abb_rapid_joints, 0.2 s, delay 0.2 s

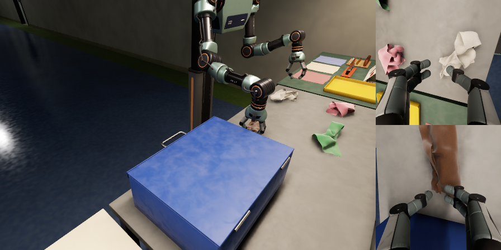R joints 25 26 63 29 -98 -25, 505 -420 893, -10 12 -99, 96 26 -7, 22, tips 0 -20 145, 12 19 147, -12 19 147. L joints 3 0 116 8 -104 3, 471 204 982, 26 -14 -96, -97 -2 -26, 30, tips 0 24 145, 12 -23 146, -12 -23 146. Torso joints 849. Base. Camera 837 -1234 1458, -56 64 -54, 75 66 0
T_ROB_R: MoveAbsJ [25.0,25.5,63.5,28.7,-97.9,-25.4], vmax, fine, tool0;
T_ROB_R: g_MoveTo 22.2;
T_ROB_R: Set_thumb [0.0,-20.2,145.0];
T_ROB_R: Set_index [11.5,19.2,146.6];
T_ROB_R: Set_middle [-11.5,19.0,146.6];
T_ROB_L: MoveAbsJ [3.2,-0.5,115.9,7.6,-103.8,3.1], vmax, fine, tool0;
T_ROB_L: g_MoveTo 30.1;
T_ROB_L: Set_thumb [0.0,24.3,145.3];
T_ROB_L: Set_index [11.5,-23.1,146.5];
T_ROB_L: Set_middle [-11.5,-22.7,146.4];
Set_torso [848.7];
Set_base [0.0,0.0,0.0];

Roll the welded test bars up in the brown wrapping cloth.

T_ROB_R: MoveAbsJ [24.8,25.3,63.3,27.9,-97.3,-25.0], vmax, fine, tool0;
T_ROB_R: g_MoveTo 24.4;
T_ROB_R: Set_thumb [0.0,-21.5,145.3];
T_ROB_R: Set_index [11.5,19.9,146.9];
T_ROB_R: Set_middle [-11.5,20.4,146.9];
T_ROB_L: g_MoveTo 30.3;
T_ROB_L: Set_thumb [0.0,24.4,145.3];
T_ROB_L: Set_index [11.5,-23.2,146.4];
T_ROB_L: Set_middle [-11.5,-23.2,146.2];
Set_base [0.1,0.2,0.0];
